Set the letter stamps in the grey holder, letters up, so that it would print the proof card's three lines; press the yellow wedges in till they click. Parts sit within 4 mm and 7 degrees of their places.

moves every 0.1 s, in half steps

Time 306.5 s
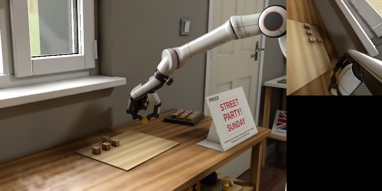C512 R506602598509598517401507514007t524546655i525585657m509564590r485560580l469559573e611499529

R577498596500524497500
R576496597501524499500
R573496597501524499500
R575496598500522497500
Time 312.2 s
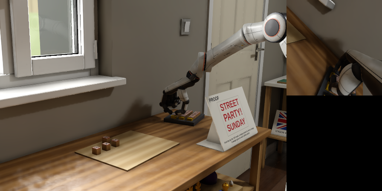C512 R539608640500600499411500546000t524550655i526582657m508561605r486557593l470556585e621504548

Ri501494499m500501500
Rt500503499i500494499
Rt500504500i500495500
Rt500504500i500496500
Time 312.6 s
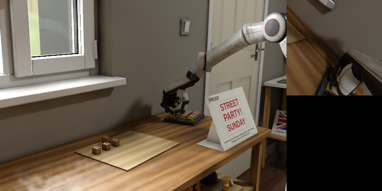C512 R539608640500600499411500546000t524554655i526576657m509562605r486557593l470556585e621504548

Rt500504500i501497500
R500500497t500504500
R500506497t500501499i501497498
R501512499t500502499i501497498m500500497r499500498l500500497
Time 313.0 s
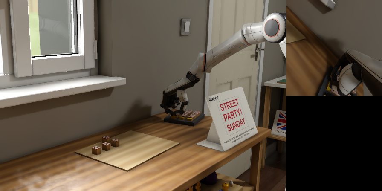C512 R539609639500600499411500546000t524556655i527574657m509562605r486557593l470556585e621504548

R501516499m500500495r499500496l500500496
R501518499r500500496
R503526497t500504498i500496498m500500496r500501496l500501497
R503534497t501508496i500492496m500500496r500501497l501501497
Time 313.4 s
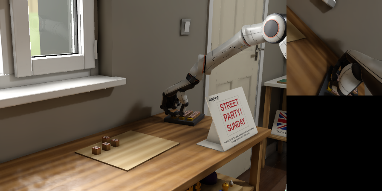C512 R539610640499600500411499546000t524557653i528573655m509562599r486558588l469556580e621505549

R504540496t502512495i501489495m500500496r500501496l501501497
R506546497m500500496r500501496l501501497
R506546497m500500496r500501496l500501497
Rt502511497m500500496r500501496l500501497
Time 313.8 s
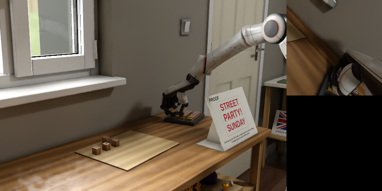C512 R539611640499600500411499546000t524557652i527572653m509562594r486559584l470558576e620505549

Rm500500496r500501496l500501497
Rm500501497l500501497
Rm500501497r499502498
hold
R507544496
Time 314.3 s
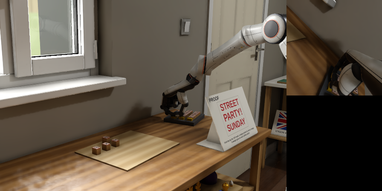C512 R539611640499600500411499546000t524557652i527572653m509563589r486561580l469559572e620505549

R507526496
R506508497i501491497m500501500
R506490497t502505498i501497499m500500503r500499502l501499502
R506474497t501493501i499509501m500499511r501496505l501499505
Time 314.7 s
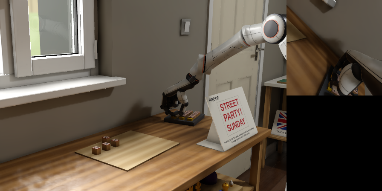C512 R539610639500600499411500546000t524557653i527573655m509564590r486560580l469559573e621505549

R503464500t501486501i498517501m500499509r500497511l502496508
R501462499t500486502i498516501m500499512r500498510l501498509
R503454500
R507434504t499500500i500500501r500500503l500500503
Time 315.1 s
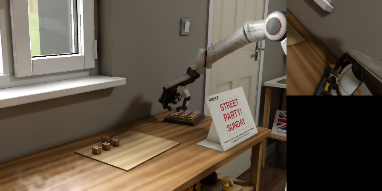C512 R540602640500600499411500546011t524543655i525590656m509561604r486557592l470556583e622503547

R516418515t500496500i499503501r500500502l500500502
R529414528t499491501i498509500
R549434550500500500500t499487502i498512501
R564462563
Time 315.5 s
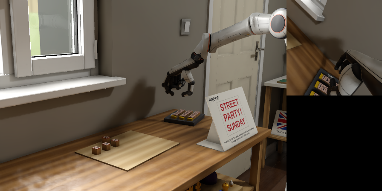C512 R546585646500600500411499546023t523535656i524598657m509562605r486557594l470556585e626501546

R560490559
R548498548500500500500
R535500533
R522498518
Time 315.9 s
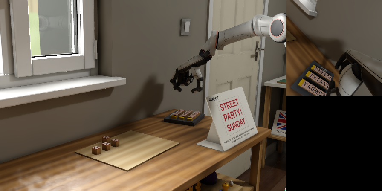C512 R556584657499600500411500545030t523530657i523602658m509562605r486557594l470556585e629505553

R510498507
hold
hold
hold
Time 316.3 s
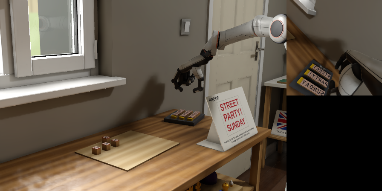C512 R557584658500600500411500546030t523530657i523602658m509562605r486557594l470556585e629505553

hold
hold
hold
hold
